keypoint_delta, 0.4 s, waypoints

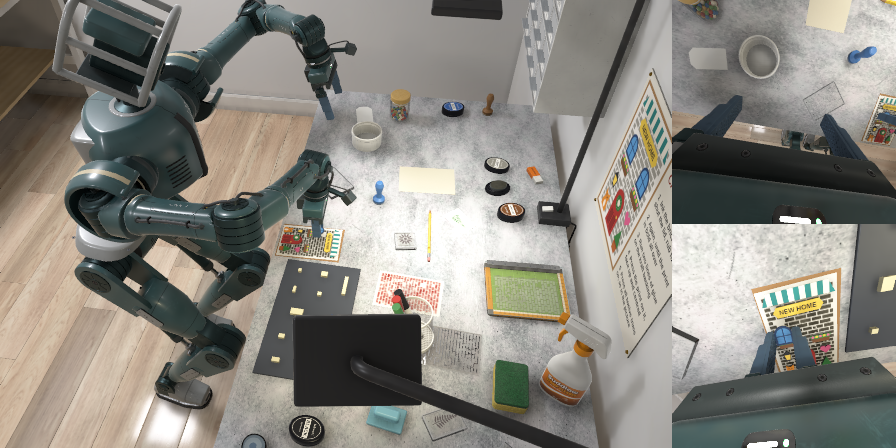R -63 1059 970, 0 100 0, -14 0 -99, 23. L -22 903 1284, 26 96 -5, -17 0 -98, 110. Base. Camera 1086, -1 73 68, 100 2 0

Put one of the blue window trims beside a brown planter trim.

R501513499500500516496501486 L500500500 B500500500
